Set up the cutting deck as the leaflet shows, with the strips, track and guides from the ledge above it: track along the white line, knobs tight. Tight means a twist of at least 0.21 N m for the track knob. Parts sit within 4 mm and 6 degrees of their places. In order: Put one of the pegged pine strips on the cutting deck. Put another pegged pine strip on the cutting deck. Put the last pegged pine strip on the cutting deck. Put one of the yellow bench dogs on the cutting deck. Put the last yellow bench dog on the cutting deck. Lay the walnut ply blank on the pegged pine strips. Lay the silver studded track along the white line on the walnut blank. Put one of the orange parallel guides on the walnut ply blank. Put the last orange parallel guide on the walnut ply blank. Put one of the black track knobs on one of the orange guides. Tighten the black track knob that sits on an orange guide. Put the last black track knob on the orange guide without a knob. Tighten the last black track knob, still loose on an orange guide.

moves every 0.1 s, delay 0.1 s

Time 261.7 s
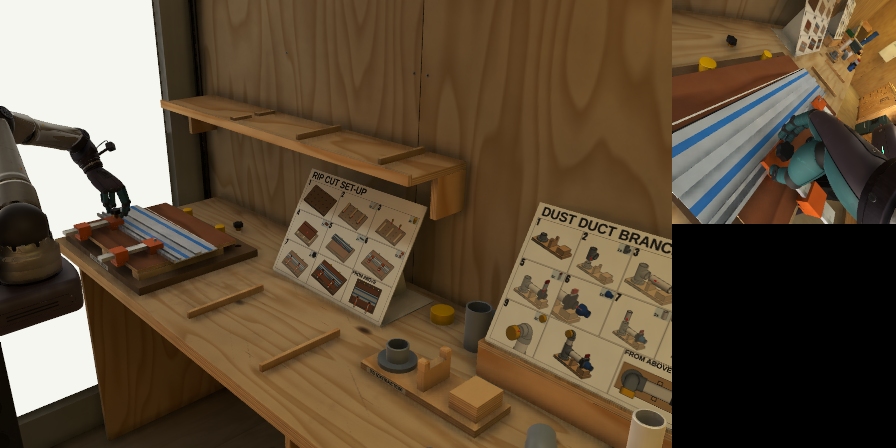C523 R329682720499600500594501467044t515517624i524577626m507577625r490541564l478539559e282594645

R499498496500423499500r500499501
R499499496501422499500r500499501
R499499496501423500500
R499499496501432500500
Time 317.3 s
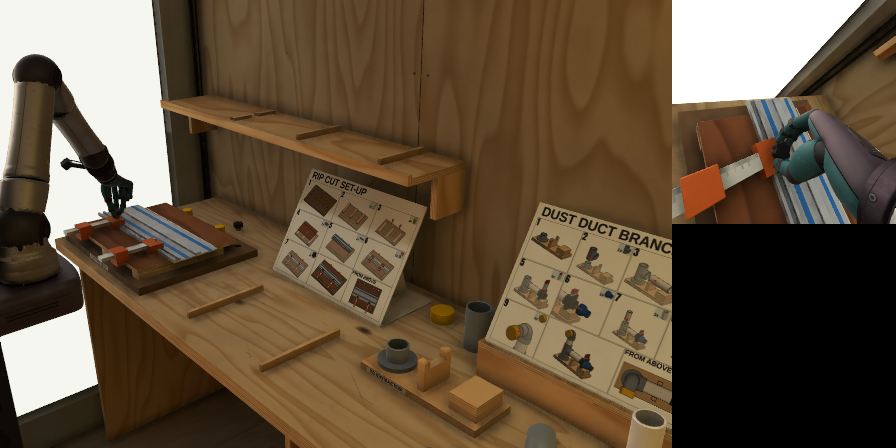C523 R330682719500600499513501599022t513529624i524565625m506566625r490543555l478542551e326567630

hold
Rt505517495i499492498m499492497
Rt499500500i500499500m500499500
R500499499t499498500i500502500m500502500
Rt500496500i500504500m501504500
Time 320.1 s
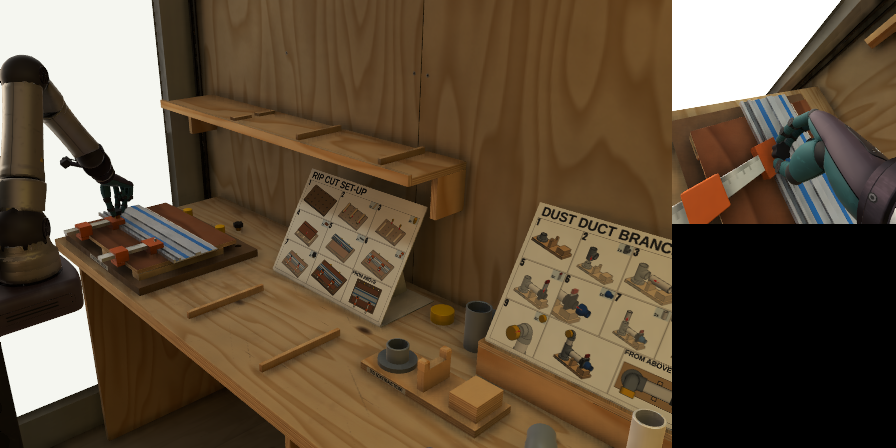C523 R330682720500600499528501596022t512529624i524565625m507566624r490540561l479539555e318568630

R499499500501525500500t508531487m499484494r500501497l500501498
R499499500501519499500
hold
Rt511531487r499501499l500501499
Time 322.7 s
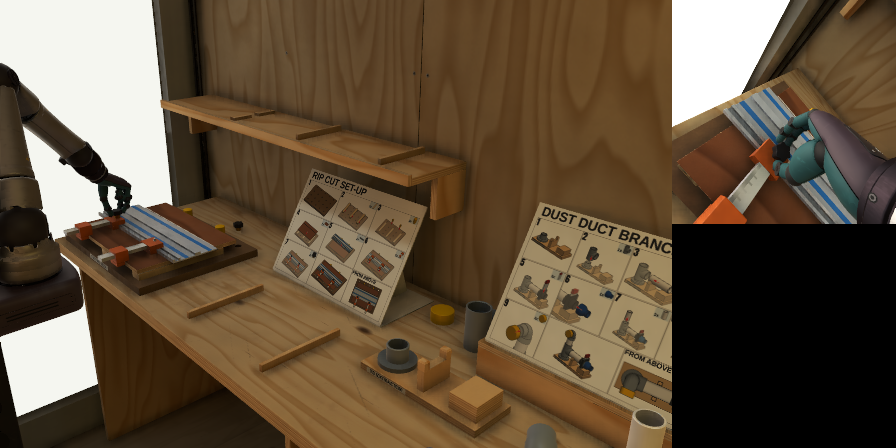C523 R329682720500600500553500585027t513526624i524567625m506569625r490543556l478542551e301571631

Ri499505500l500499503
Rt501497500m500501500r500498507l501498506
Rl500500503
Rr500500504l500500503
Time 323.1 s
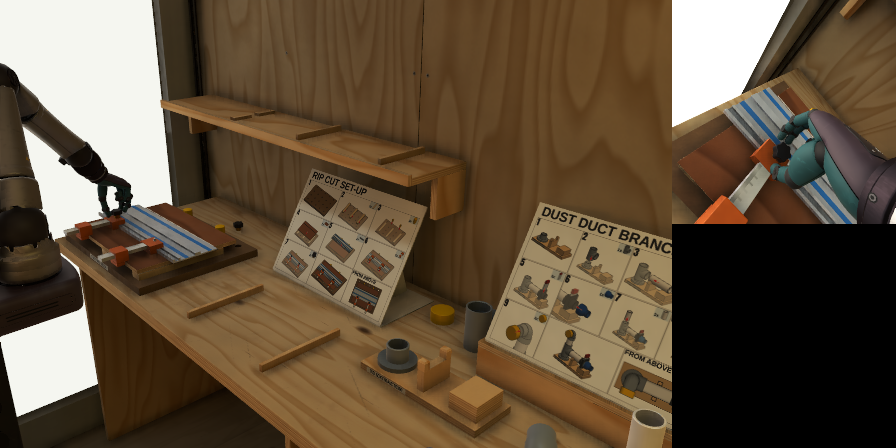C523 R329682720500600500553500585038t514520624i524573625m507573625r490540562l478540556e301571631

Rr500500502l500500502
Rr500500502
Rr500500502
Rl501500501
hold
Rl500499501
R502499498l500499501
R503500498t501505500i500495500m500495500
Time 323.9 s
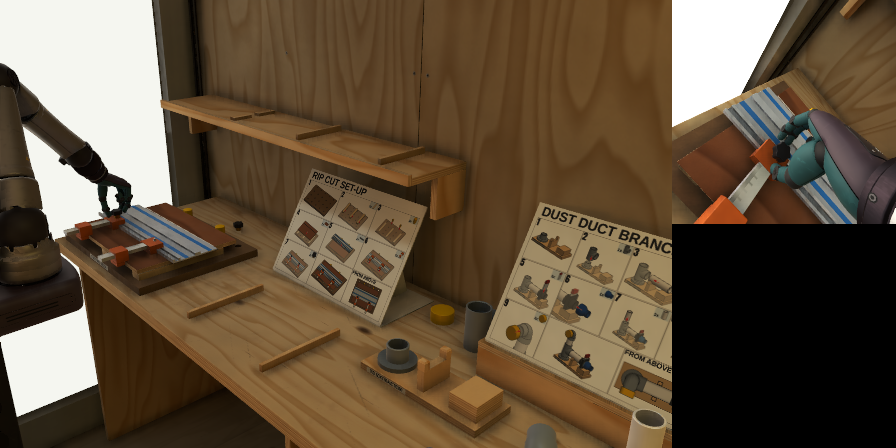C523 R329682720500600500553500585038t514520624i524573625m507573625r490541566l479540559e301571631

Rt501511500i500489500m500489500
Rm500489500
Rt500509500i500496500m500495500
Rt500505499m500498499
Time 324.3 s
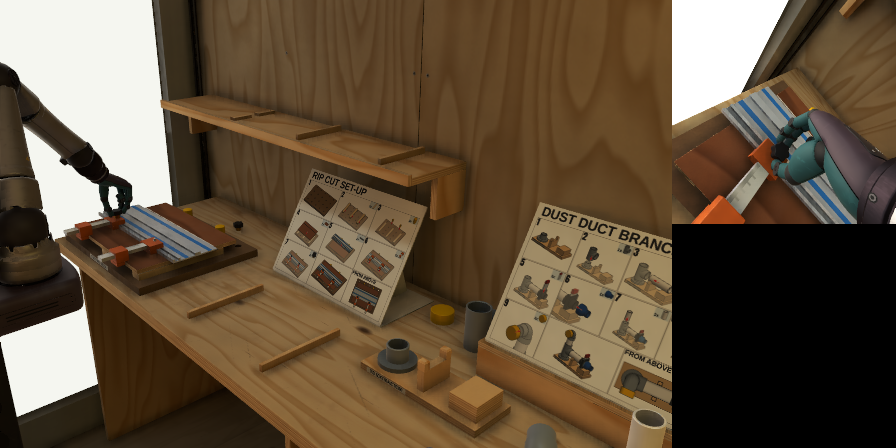C523 R330682720500600500553500585025t515526624i524566626m507565626r490541566l479539560e301571631

Rt502518494i499492497m499492496r500500498l501501498
Rt503529488i498486495m499486493r500500497
Rt504531487i497484494m499485492l501500497
R500499499500501501500t504532487i497483494m499483493r500500497l500500497
R500499499500508501500r500500497
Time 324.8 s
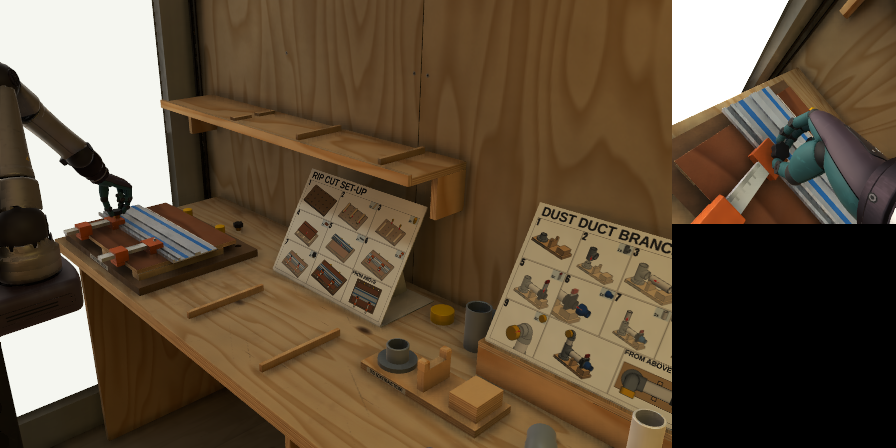C523 R330682720500600500553500585022t515528624i523566625m506565625r490540563l479539557e301571631

R500499499500515500500i498483495r500500497l500500498
R500499500500522500500m500484493r500500497l500501498
R499499500500525499500
R499499500500526500500i497485495r500501497l500501498
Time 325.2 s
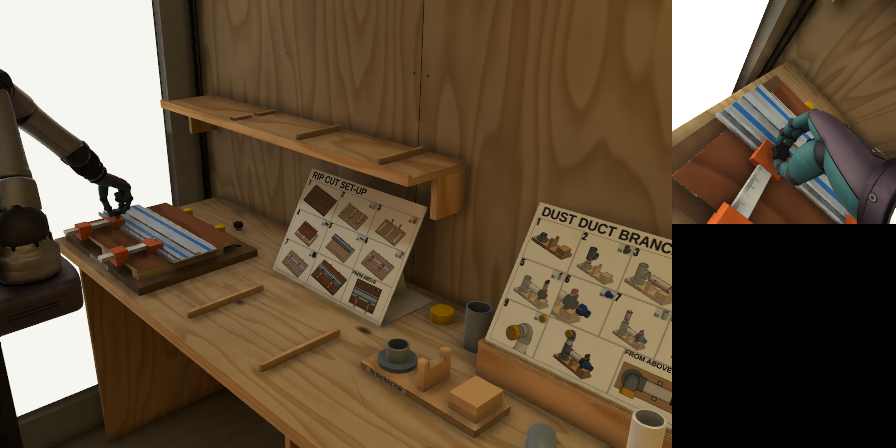C523 R330682720500600500565501576022t512528624i524564625m506565625r490540559l479540554e297573632

R499499500500524500500t509531488l500501498
R500499500500518500500t512530489i497487496l500501498
R500499499r499501499l500501498
Rt515529489i498488496m498483493
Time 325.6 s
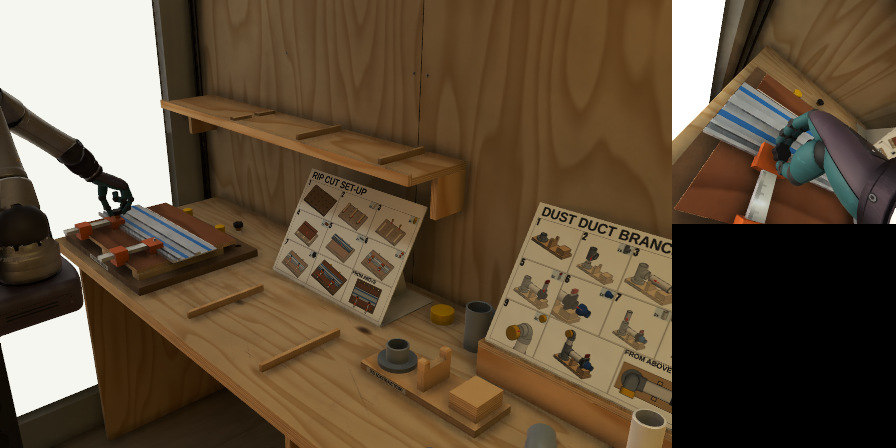C523 R329682721500600500581500559022t508528623i524563625m507566625r490541557l478541552e289578633

Rt515529490m498484493r500501499
Rt516528490i498489496r500501499
Rm500485494
hold
Rt516527490i497488496m500486494
R500499500500501500500
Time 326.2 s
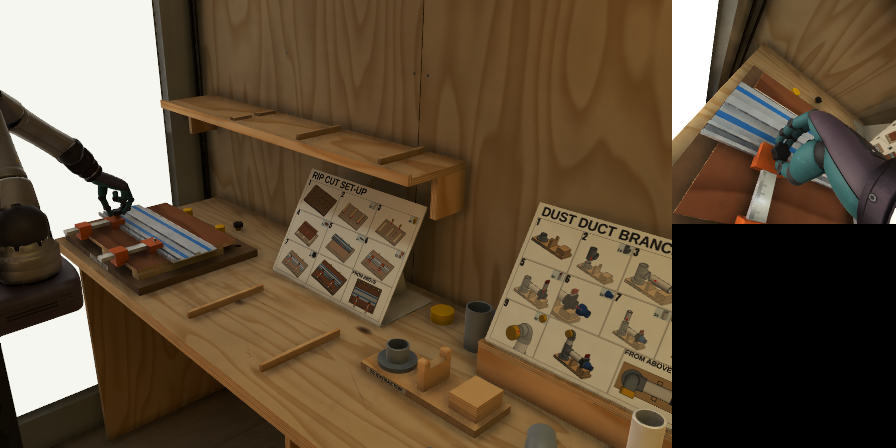C523 R330682720500600500582500557022t510528624i524564625m506565625r490543556l478542551e288579633

Rt517528490
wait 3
Rt517529489i497487495
hold
hold
R499499499t517530488i497485495m499485494
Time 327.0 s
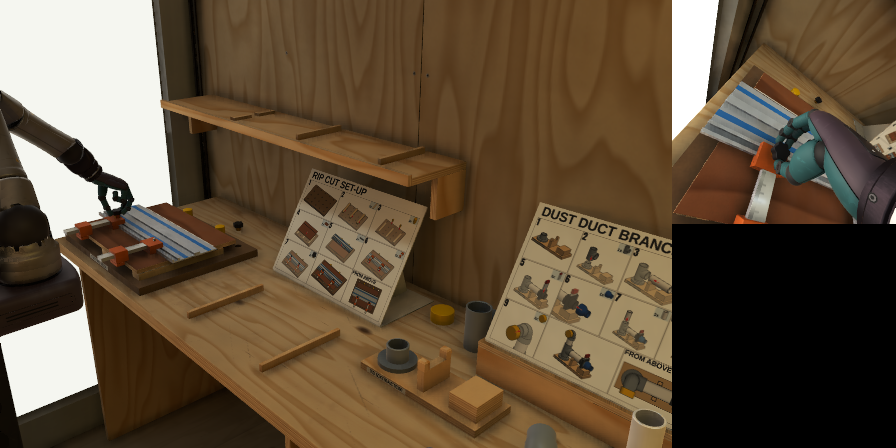C523 R330682721500600500582500557022t512528624i524564625m506565625r490543556l478542551e288579634

hold
hold
Rt508530488i497484495
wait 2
Rt504515495i498492497m501492497
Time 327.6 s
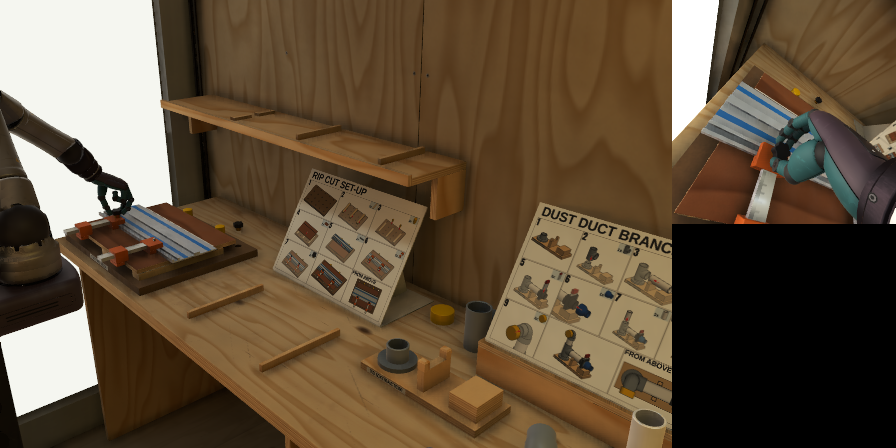C523 R329682721500600500582500557021t518528624i524565625m505565625r490543556l478542551e288579634

Rt501500500i500500499m500499500
Rt500498500i500502500m500502500
Rt501496500i500504500m499504500
Rt500493500i500507501m500507500r500499502l500499501
Rt498494500i500508500m501507500r500497503l501497503
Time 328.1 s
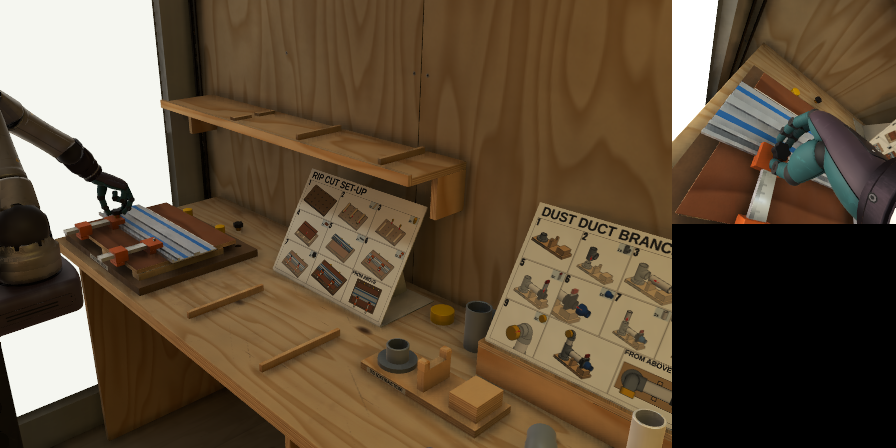C523 R329682721500600500583500556028t519525624i524568625m504568625r490543556l478542551e288579634

Rt497497500i500504500m502504500r500498506l500499504
Rr500499504l500499503
Ri500499500r500500503l501499506
Rt499500500r500500502
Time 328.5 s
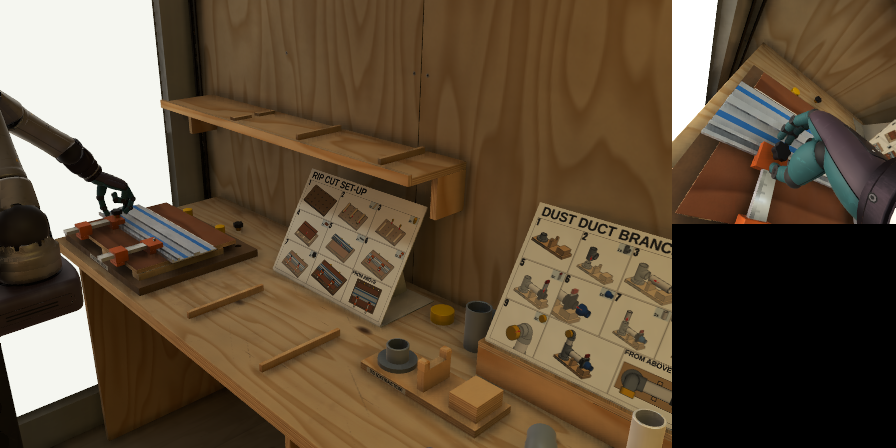C523 R329682721500600500583500556038t516520624i524574625m506573625r490540561l478540555e288579634

Rr500500502
Rr500500502
Rr500500502
Rr500500502
hold
R501493499
R501482499
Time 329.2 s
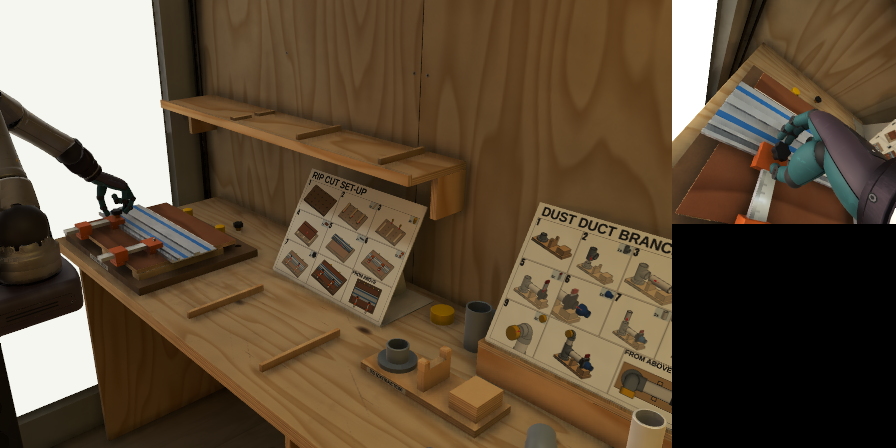C523 R329682721500600500583500556038t515520624i524573625m506573625r490540565l479539559e288579634

R505471498500499500500t500493500i500507500m500507500
R513466496500498500500
R527471491500495500500
R545482485500491500500
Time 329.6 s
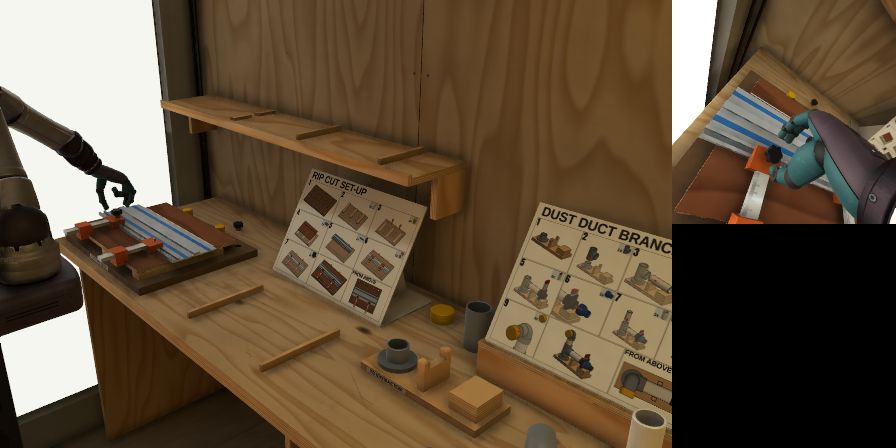C523 R330675720500600500582500557047t515516624i524578625m506578626r490540566l479539559e290575631

R560492481500488500500
R568498479500487500500
R571499478500487500500
R571499478500487500500
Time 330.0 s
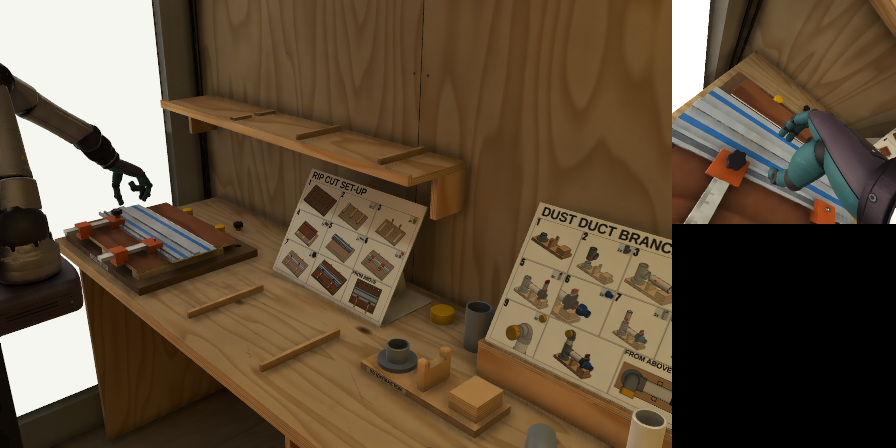C523 R346671715500600499576501565051t515514624i524580625m506580625r490540566l479539559e302569627

R571499477501486500500
R571499477501486500500
R571500480501486500500e566495489
R572502485501487499500e566501492
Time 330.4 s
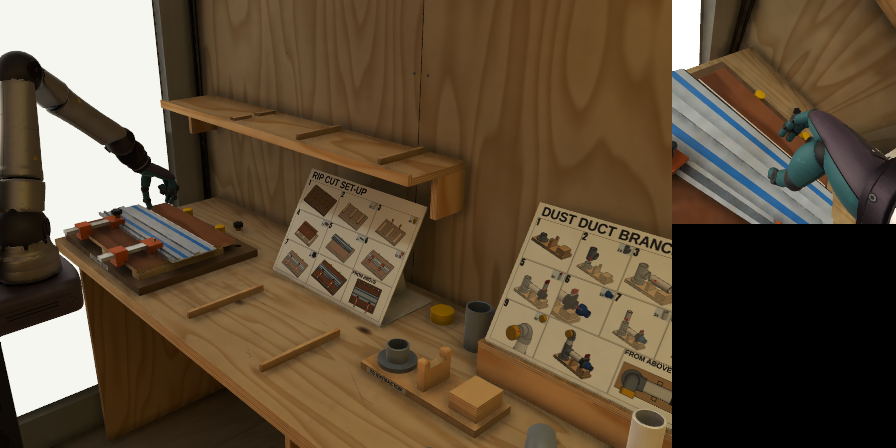C523 R368672709499600499565501576051t515513624i524580625m506580625r490540566l479539559e321565625

R570506497501489499500e564509500
R564511511501491499500e561518510
R555516525500494500500
R545520537
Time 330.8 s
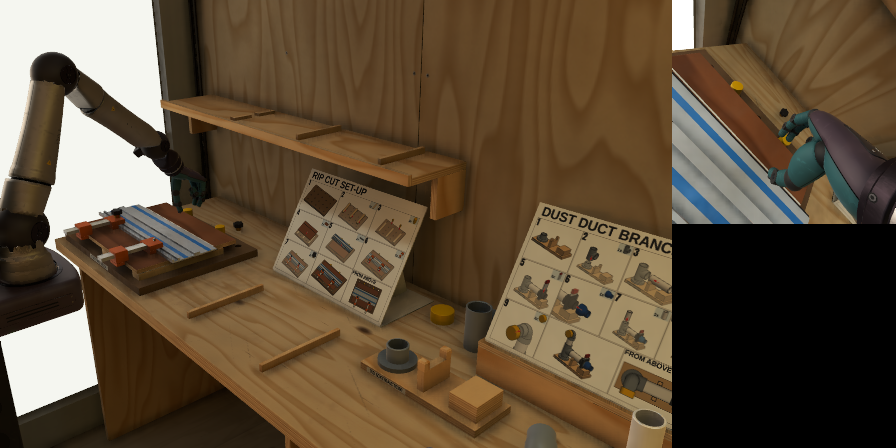C523 R390673706500600499555501584051t515513624i524580625m506580625r490540566l479539559e341566624

R537522544
R533523548
R531523550
R531523550
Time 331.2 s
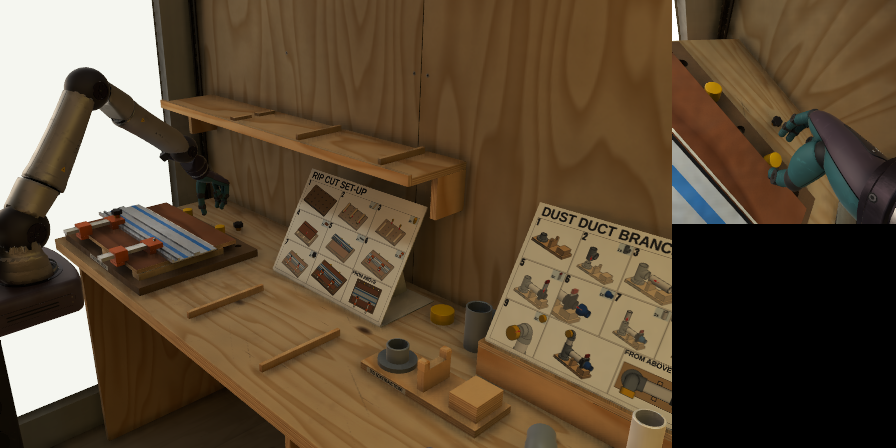C523 R405681721500600498552502585051t515513624i524580625m506580625r490540566l479539559e355580637

R531523550
R531523550
R525519542
R516512527
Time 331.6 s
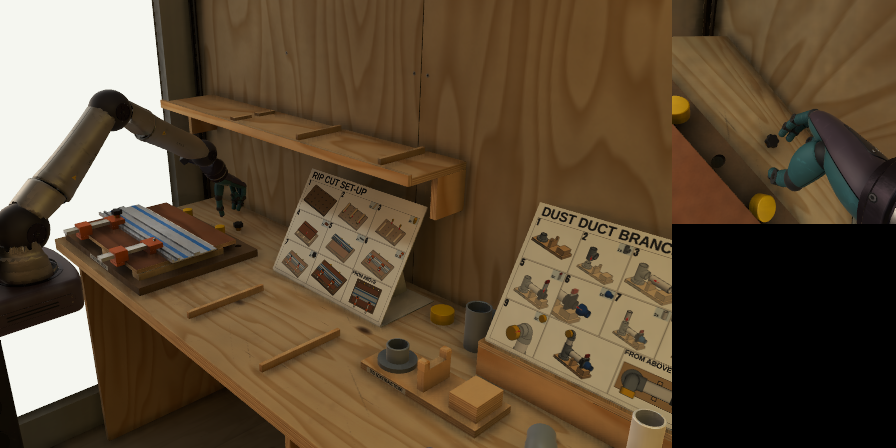C523 R415689737500600498552502585051t515513624i524580625m506580625r490540566l479539559e362597648

hold
hold
hold
R500499499501500500500
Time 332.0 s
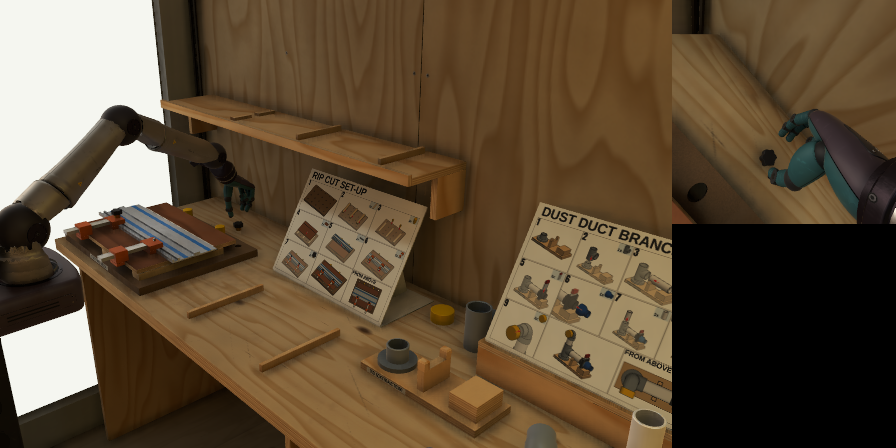C523 R418691742500600499552501585051t515513624i524580625m506580625r490540566l479539559e363601650

hold
hold
R500509497t500504500i500499500m500498499
R499519495501500500500t500508500i499496500m500496499r500501498l500501498
R499525495t500503500i500499500m500499500r500500501l500501500
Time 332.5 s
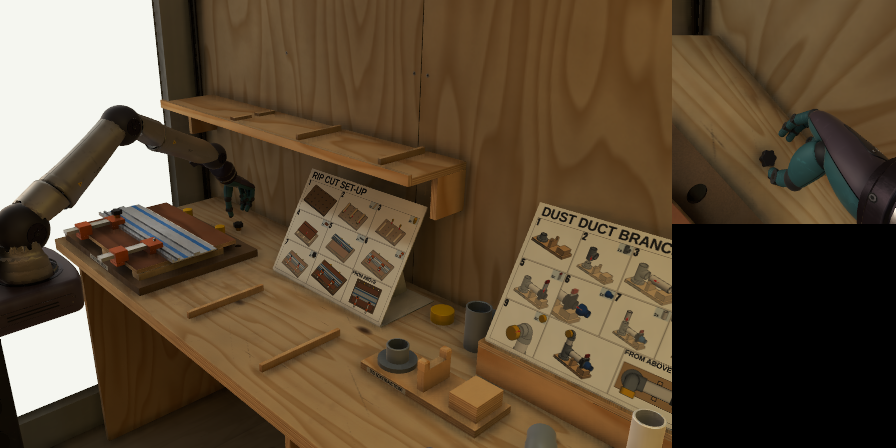C523 R418691742500600499552501585051t515514624i524580625m506580625r490540566l479539559e363601650

R499523496t500499500r500500501l500500501
R499519498
R499516498
R499511498
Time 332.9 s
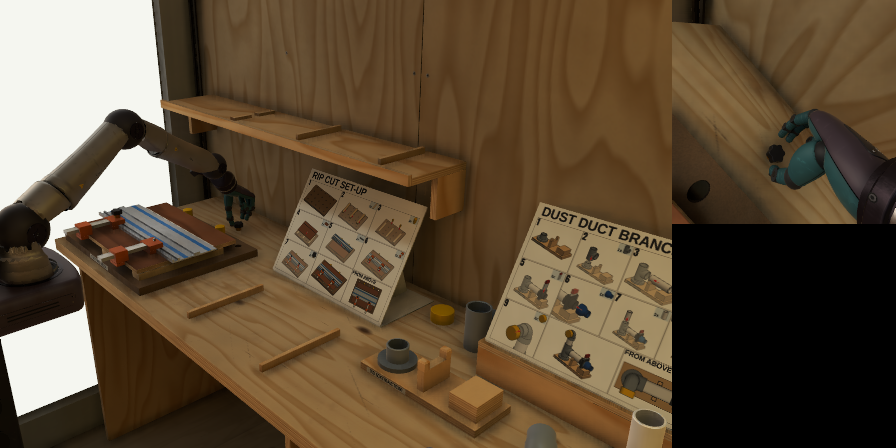C523 R417699742500600500552500585047t515517624i524579625m506579625r490540566l479539560e364603651

Rt500499500
hold
Rt500504500i500495500m500495500
R500499499
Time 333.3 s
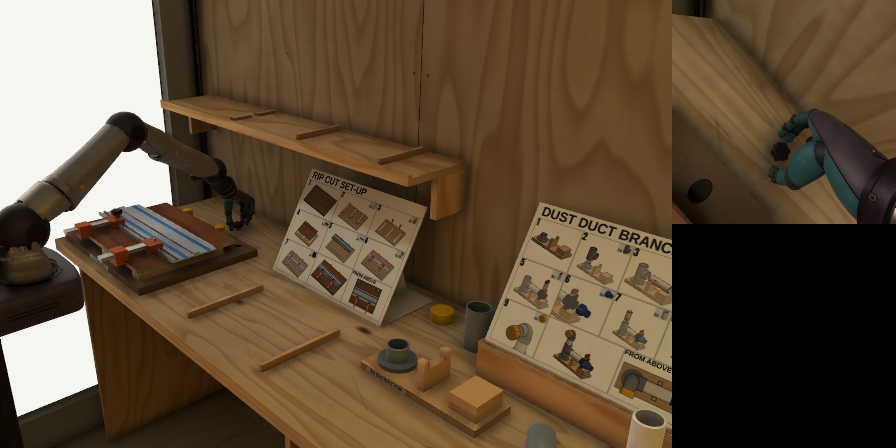C523 R417702741500600500552500585048t515516624i524579625m506579625r490540566l479539560e365605652

Rt500504500i500495500m500495500
Rt500504500i500495500m500495500
Ri500495500m500495500
Rt500503500i500495500m500495500
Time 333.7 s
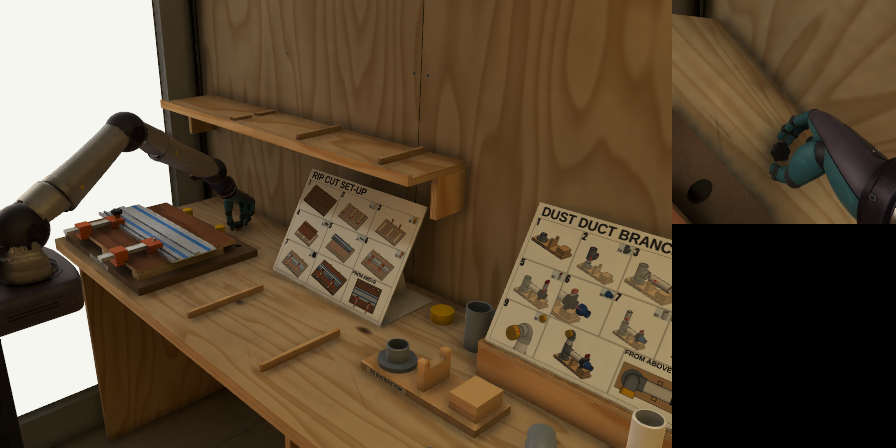C523 R417702741500600500552500585038t515520624i524573625m506573625r490540566l479539560e365605652

Rt500503500i500495500m500495500
Rt500504500i500495500m500495500
Rt500504500i500495500m500495500
Rt500501500i500495500m500495500
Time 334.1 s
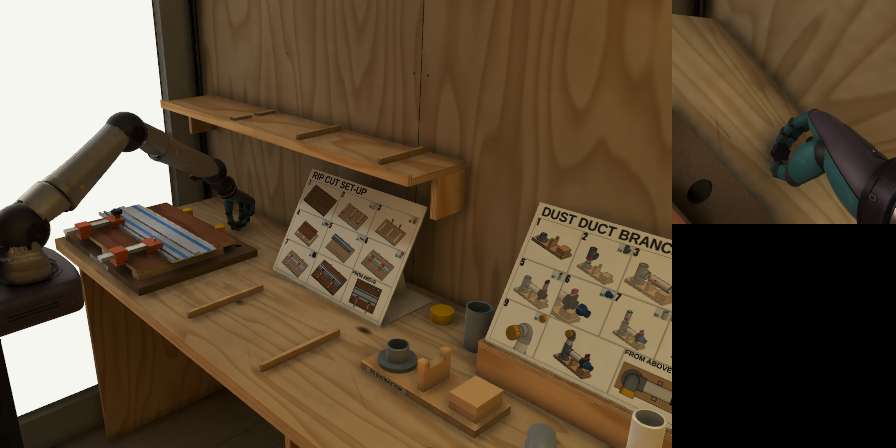C523 R417702741500600500552500585028t515524624i524566625m506566625r490540566l479539560e365605652

Rt500503499i499499499m500499499
Rt500509498i499497499m500497498r500500498l500500498
Rt501516496i499496498m500496497r500500497l501500497
Ri499494499m500494498
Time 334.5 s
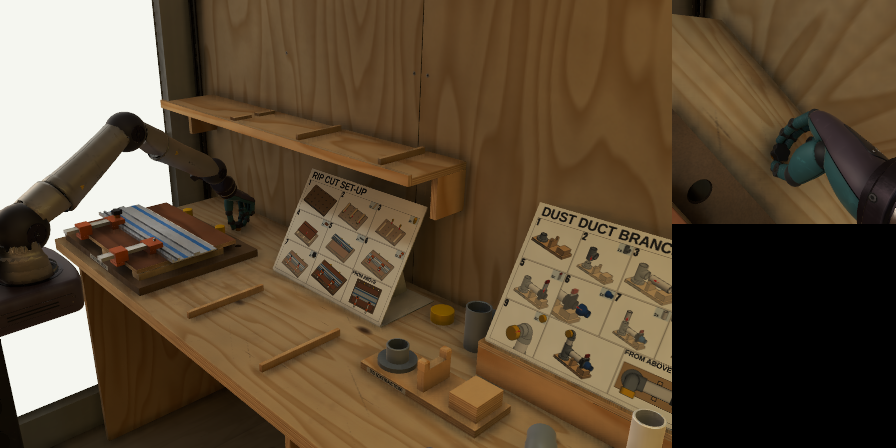C523 R417702741500600500552500585025t515525624i524565625m506565625r490540565l479539559e365605652

Rt501514497i499493498r500500497l501501497
Rt501513497i499492498m500493498r500500497
Rl500500498
Rr500500497l500500498
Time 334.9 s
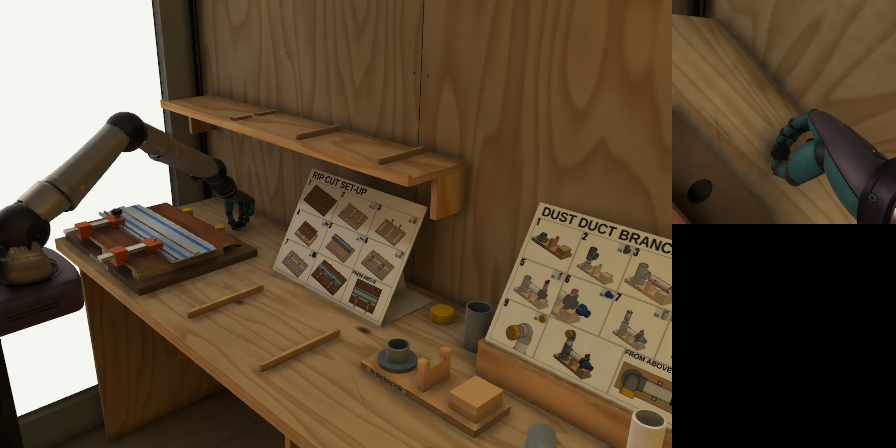C523 R417702741500600500552500585024t515526624i524565625m506565625r490540560l479539555e365605652

hold
Ri499493498r500501497l500501498
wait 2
Rr499501498l500501498
hold
R500498499
Rr500502499
hold
